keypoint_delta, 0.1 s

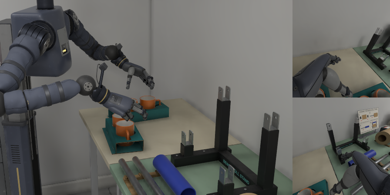R -57 560 1480, 28 74 60, 90 0 -43, 96, tips 15 -13 123, 24 106 124, 7 106 125, -10 41 66, -21 39 60. L -28 570 1864, 17 74 -65, -97 0 -25, 96, tips 16 12 123, 21 -106 124, 4 -106 125, -12 -107 122, -28 -104 102. Base. Camera 1622, 0 32 95, 100 0 0

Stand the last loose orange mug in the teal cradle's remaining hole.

done
